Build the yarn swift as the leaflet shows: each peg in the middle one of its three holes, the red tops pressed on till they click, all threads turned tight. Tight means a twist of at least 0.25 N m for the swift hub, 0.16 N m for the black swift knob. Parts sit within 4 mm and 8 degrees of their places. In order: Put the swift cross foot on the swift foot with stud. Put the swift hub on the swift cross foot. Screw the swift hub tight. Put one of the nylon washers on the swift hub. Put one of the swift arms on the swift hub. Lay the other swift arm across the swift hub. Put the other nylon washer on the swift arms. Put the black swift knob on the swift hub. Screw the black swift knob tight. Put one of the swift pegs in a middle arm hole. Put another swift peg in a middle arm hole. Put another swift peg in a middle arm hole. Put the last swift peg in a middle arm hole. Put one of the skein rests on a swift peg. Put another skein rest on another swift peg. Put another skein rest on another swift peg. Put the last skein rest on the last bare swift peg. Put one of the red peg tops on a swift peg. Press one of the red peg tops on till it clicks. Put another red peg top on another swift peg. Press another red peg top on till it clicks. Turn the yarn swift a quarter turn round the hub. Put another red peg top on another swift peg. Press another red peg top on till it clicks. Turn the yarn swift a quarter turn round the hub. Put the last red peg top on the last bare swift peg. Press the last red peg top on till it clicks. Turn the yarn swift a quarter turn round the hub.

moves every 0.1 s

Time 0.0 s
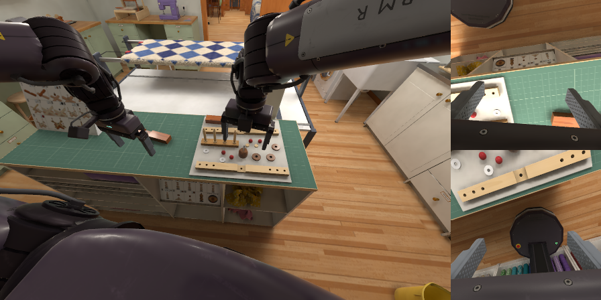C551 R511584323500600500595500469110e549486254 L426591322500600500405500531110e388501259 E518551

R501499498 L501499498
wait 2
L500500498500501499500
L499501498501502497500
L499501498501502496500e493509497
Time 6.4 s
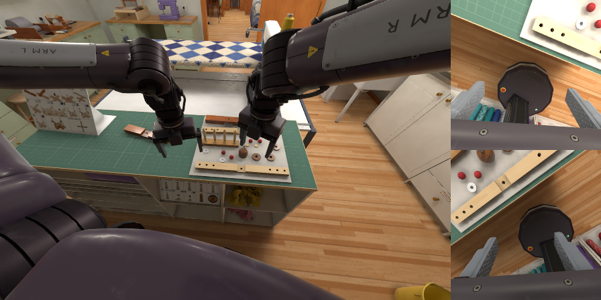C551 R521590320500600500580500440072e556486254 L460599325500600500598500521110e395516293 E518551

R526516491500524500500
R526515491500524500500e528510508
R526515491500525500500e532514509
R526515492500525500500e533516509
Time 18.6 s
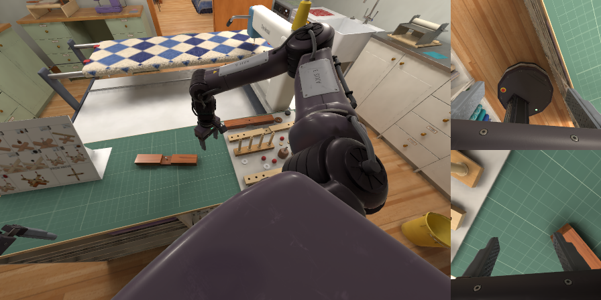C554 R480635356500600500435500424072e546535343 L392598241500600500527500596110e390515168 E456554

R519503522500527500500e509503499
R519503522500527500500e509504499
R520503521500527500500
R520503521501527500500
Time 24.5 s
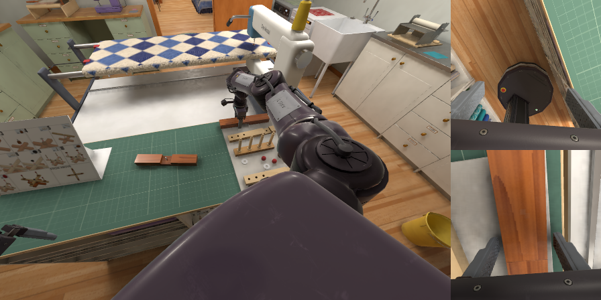C554 R516658413500600500480500598067e530560343 L392598241500600500527500596110e390515168 E456554

hold
R500499497500500500460
R500499497500500500490
R500499497500500500490
R500499497500500500490
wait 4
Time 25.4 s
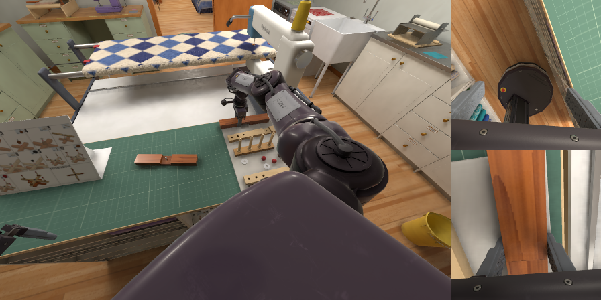C554 R516658413500600500480500598050e530560343 L392598241500600500527500596110e390515168 E456554

R500495497
R500491497
R497485494500498500500
R492482488500495500500
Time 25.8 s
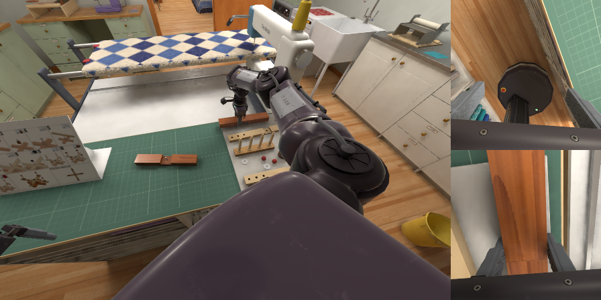C555 R514655411499600500477500597050e533558343 L392598241500600500527500596110e390515167 E456554

R483479480501491499500
R474480472501487499500e518478502
R465483464500483500500
R460487460499480500500
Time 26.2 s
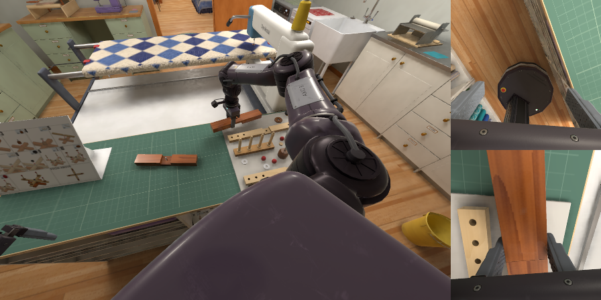C554 R502648399500600500456500590050e543549344 L392598241500600500527500596110e390515168 E456554

R459490459499480500500
R458493459500480500500
R459495458500479500500
R458496458500479500500e480494501
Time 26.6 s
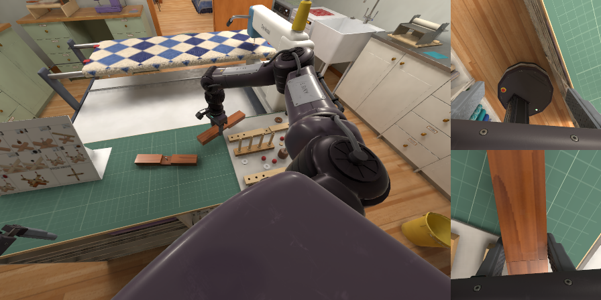C554 R483645381500600500430500572050e542546344 L392598241500600500527500596110e390515168 E456554

R459498458500479500500
R458498458500479500500
R459498459500479500500
R459498459500479500500
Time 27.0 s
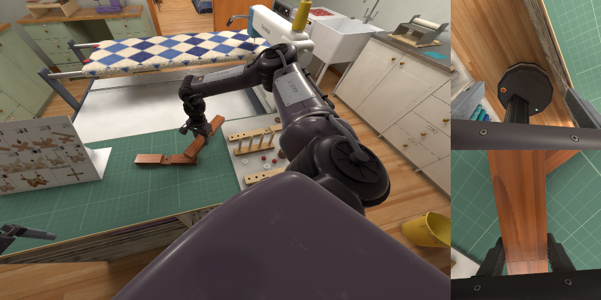C554 R465645363500600500411500546050e532544344 L392598241500600500527500596110e390514168 E456554

R459498459500480500500e463499496
R459498459500480500500e460496494
R461499460500479500500
R464499463501480500500
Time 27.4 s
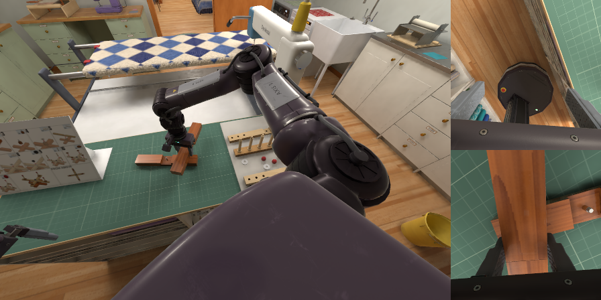C554 R447646346501600500401501516050e516544342 L392599241500600500527500596110e390515168 E456554

R470499469501484500500
R477499477500488500500
R486499486500493501500
R493498492500497501500
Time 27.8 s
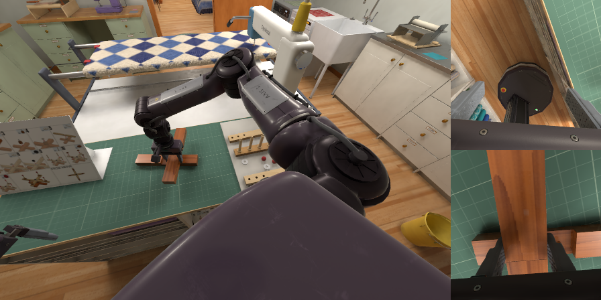C554 R438646337500600500400500500050e506545339 L392599241500600500527500596110e391515168 E456554

L502499500
hold
hold
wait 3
R502499500501500500500
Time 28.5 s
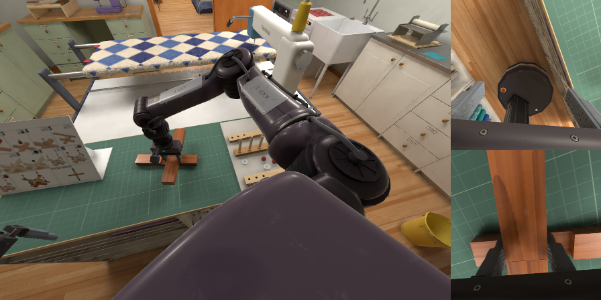C554 R438646337500600500400500500050e505545338 L392599241500600500527500596110e390515168 E456554

R502499501
hold
hold
hold
R496500500
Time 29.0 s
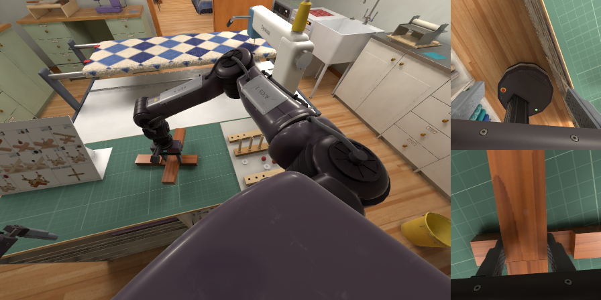C554 R438646337500600500400500500050e505545338 L392599241500600500527500596110e390515168 E456554

R490501500
R482503499
R476504499500500501500
R478505499
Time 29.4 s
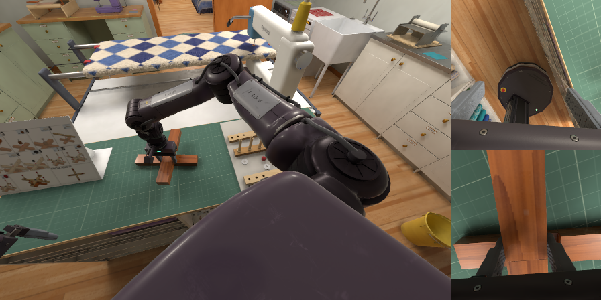C554 R430648337500600500400500500050e498547334 L392599241500600500527500596110e390515168 E456554

R484506499
R491506499
R496506499
R499505500
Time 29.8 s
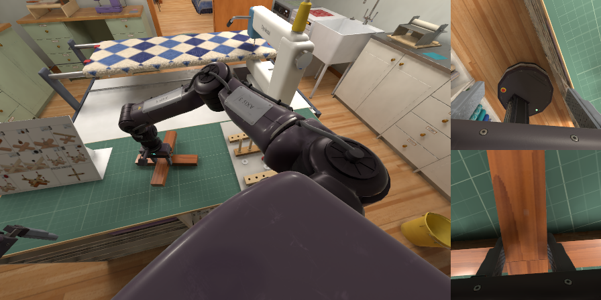C554 R425651336500600500400500500050e493550331 L392599241500600500527500596110e391515168 E456554

R500503501
hold
hold
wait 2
R502499499
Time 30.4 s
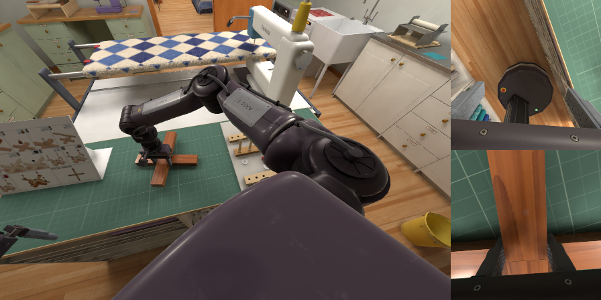C554 R424653337500600500400500500050e492551331 L392599241500600500527500596110e391515168 E456554

R502500499500501500500
R502502499
R501505500500500500500
R502509500
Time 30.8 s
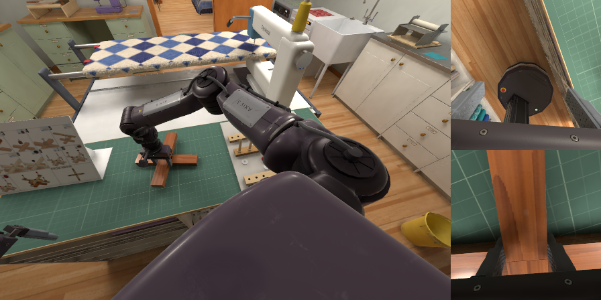C554 R424654337500600500400500500050e491552330 L392599241500600500527500596110e391515168 E456554

R502512499
R501513500
R501511500
R502512500
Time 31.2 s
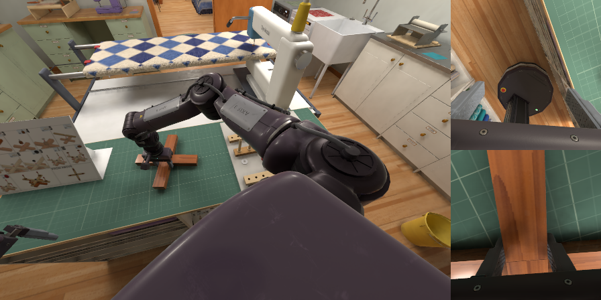C554 R424660337500600500400500500050e490556329 L392599241500600500527500596110e390515169 E456554

hold
R502499500
hold
hold
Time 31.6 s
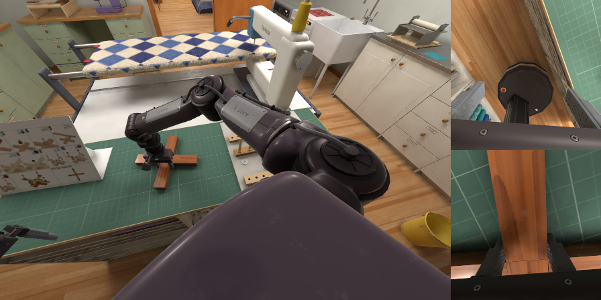C554 R424661336500600499400500500050e490556329 L392599241500600500527500596110e391515168 E456554

hold
hold
R501500500500500500522
hold
hold
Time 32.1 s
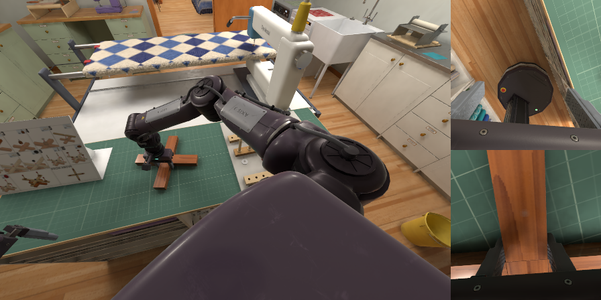C554 R424661337500600499400500500050e490556329 L392599241500600500527500596110e390515168 E456554

hold
hold
R502499500
hold
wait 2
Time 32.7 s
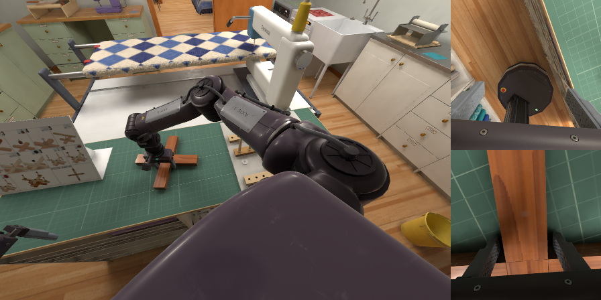C554 R424661337500600499400500500072e490556329 L392599241500600500527500596110e390515168 E456554

hold
R502494500
R502489500500500500497
R505482500500499500500
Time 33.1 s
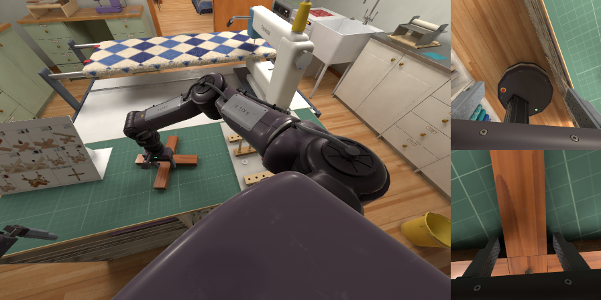C554 R425658337500600499400500500072e491555329 L392599241500600500527500596110e391515168 E456554

R510478500500498500500e508483507
R520477502500497500497
R531480503500495500500
R543486505500493500500
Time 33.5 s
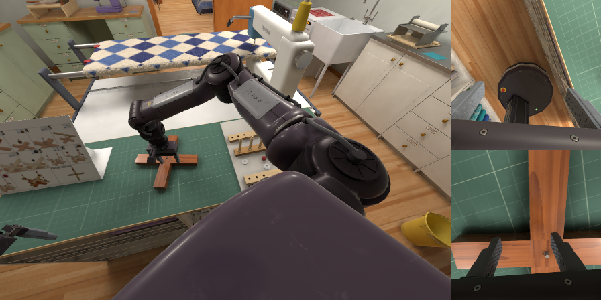C554 R435649338500600500400500494065e500546336 L392599241500600500527500596110e391515168 E456554

R551492506500491500500
R554496506500490500500
R552499506500490500500
R544500505500492499500
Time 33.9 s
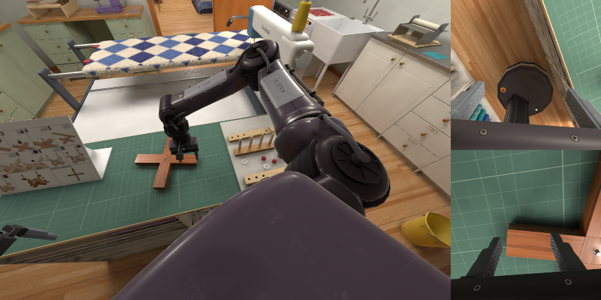C554 R457647341500600500402500479065e520542343 L392598241500600500527500596110e390515168 E456554

R535501504500494499500
R523501502500496500500
R513501501500498500500
R505500500
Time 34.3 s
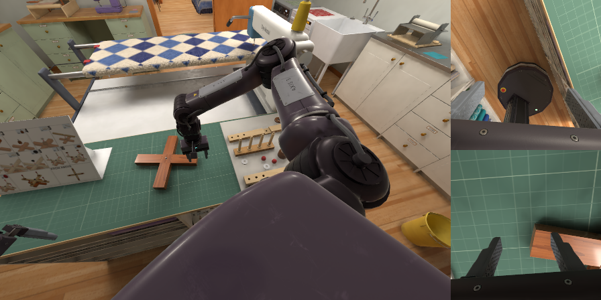C554 R465648342500600500403500474065e530542344 L392598241500600500527500596110e390515168 E456554

hold
hold
R501499499
B500501499
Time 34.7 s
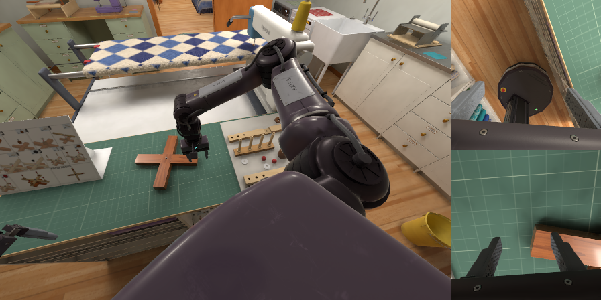C554 R465648342500600500403500474065e530542344 L392599241500600500527500596110e390515168 E456554

B502506492
B506516478
B510528462
B514539449
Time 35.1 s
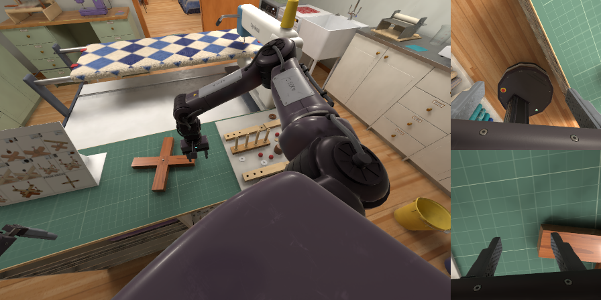C555 R464648342500600500403500474065e527542345 L391598241500600500527500596110e392515166 E456554

B517546439
B519550433
B520551431
B519549433
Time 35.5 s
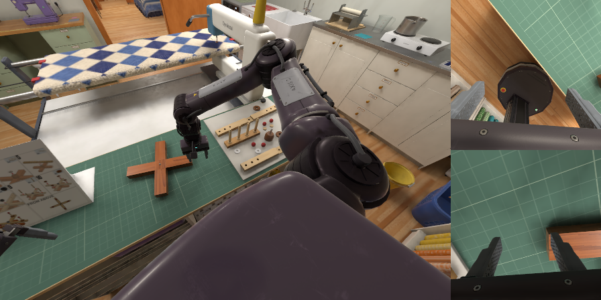C554 R465648342500600500403500474065e529542347 L392599241500600500527500596110e394515168 E456554

B517544439
B514537449
B511528462
B506517477
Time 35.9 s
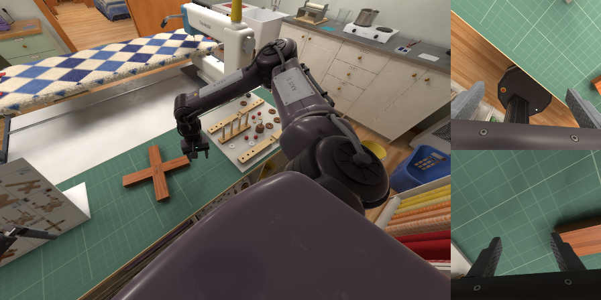C554 R466648342500600500403500474065e531542345 L393599241500600500527500596110e393515168 E456554

hold
hold
hold
hold
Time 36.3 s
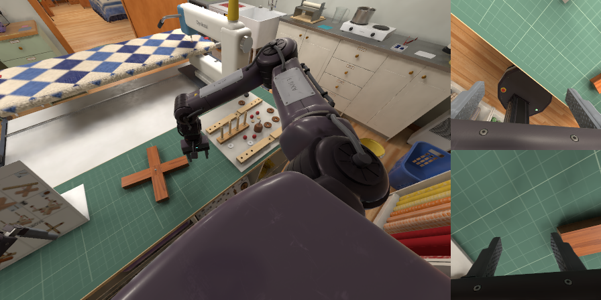C554 R465648342500600500403500474065e529542344 L392598241500600500527500596110e389515168 E456554

hold
hold
hold
hold
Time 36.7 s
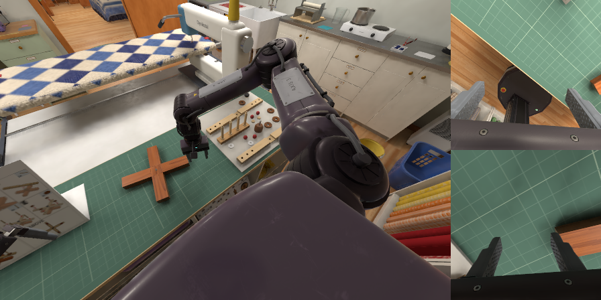C554 R465648342500600500403500474065e530542344 L392599241500600500527500596110e391515168 E456554

hold
hold
R507498504
R515496510500499500497
